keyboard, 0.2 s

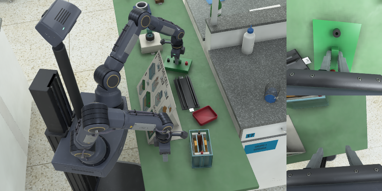R -16 1367 873, 0 100 0, 1 0 -100, 57. L 85 1491 1609, 0 100 0, 33 0 94, 15. Base. Camera 1537, -6 74 67, 100 8 0

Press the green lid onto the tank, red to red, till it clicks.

L> d2 r24 s10 e2 x6
